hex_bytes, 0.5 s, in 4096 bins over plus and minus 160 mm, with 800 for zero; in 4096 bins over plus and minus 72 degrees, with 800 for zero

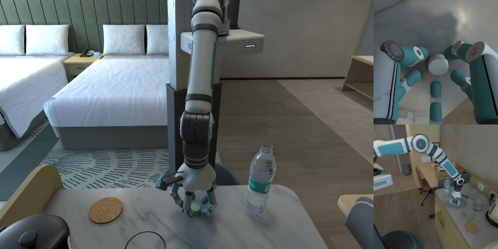R 24 520 475, 0 100 0, 39 0 92, 45, tips 0 -31 147, 30 -10 147, 18 25 147, -18 25 147, -30 -10 147. Camera 1362, 0 48 87, 100 0 0

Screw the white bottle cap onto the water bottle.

80B7FF8557F880A7F7B65800800800800800800800800800800800800800800800
